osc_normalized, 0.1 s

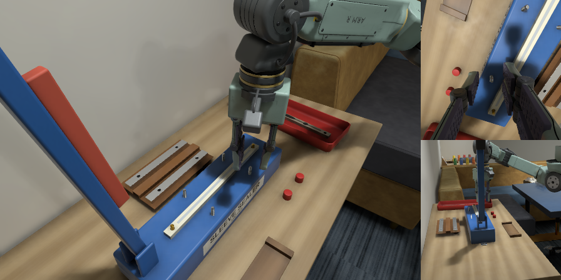R 618 124 125, 1 1 -100, 84 55 1, 32. Base. Camera 394 417 461, 58 -51 -63, -67 -74 -2

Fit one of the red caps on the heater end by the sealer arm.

[-0.072, -0.097, -0.040, -0.003, 0.003, 0.102, 0.46, 0.000, 0.000, 0.000]
